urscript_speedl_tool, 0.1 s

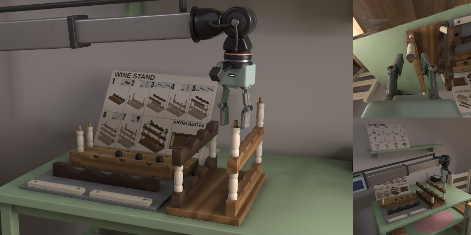R 139 281 1164, -1 100 -1, -84 0 54, 41. Camera 1336, 0 23 97, 100 -1 0

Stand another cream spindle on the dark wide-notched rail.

speedl(in_tool([-0.043, 0.190, -0.068, 0.01, 0.00, -0.04]), a=5)
rq_move(147)
